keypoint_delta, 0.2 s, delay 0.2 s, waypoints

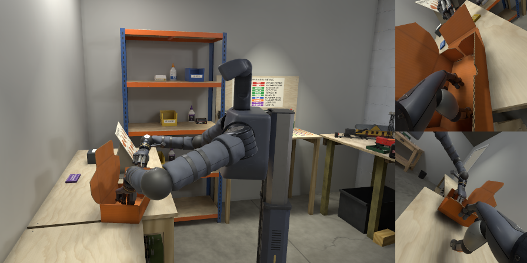R -285 517 1483, -2 88 -48, -5 -48 -88, 60, tips 15 10 124, 23 84 125, 7 84 125, -10 40 66, -21 39 59. L -294 589 1186, -9 100 -1, 45 3 -89, 56, tips 15 -11 124, 24 -82 126, 6 -82 126, -10 -40 67, -21 -39 60. Base. Camera 607, 0 20 98, 100 -1 0

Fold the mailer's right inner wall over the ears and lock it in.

R500495468500498485500482483t500500500i500500500m500500500r500500499l500500500 L501517496491501522505498494t508489500i500500500r500500500l500500500 B500500500
